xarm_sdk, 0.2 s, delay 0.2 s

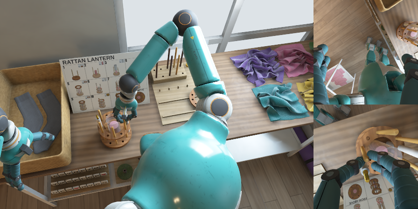R 347 -82 204, 4 16 -99, 79 60 13, 6, tips 0 -9 146, 12 10 148, -12 17 147. L 327 273 496, 0 -1 -100, 27 -96 1, 126, tips 0 75 145, 12 -74 147, -12 -74 147. Base. Camera -57 245 1162, 30 -42 -85, -78 -63 4
right.set_servo_cartesian([346.6, -82.0, 204.4, 172.3, -6.0, 128.0])
right.set_gripper_position(41)
right.move_thumb(0.0, -9.4, 145.6)
right.move_index(11.5, 10.3, 147.5)
right.move_middle(-11.5, 17.1, 146.7)
left.set_servo_cartesian([327.0, 273.4, 496.1, 179.6, 0.0, 15.8])
left.set_gripper_position(850)
left.move_thumb(0.0, 75.1, 145.4)
left.move_index(11.5, -74.1, 146.5)
left.move_middle(-11.5, -74.1, 146.5)
base.move(0.0, 0.0, 0.0)

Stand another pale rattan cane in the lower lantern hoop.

right.set_servo_cartesian([347.2, -84.3, 221.1, 172.3, -6.0, 128.0])
right.set_gripper_position(84)
right.move_thumb(0.0, -12.8, 145.8)
right.move_index(11.5, 14.0, 147.8)
right.move_middle(-11.5, 21.2, 146.7)
left.set_servo_cartesian([327.2, 273.4, 496.1, 179.6, 0.0, 15.8])
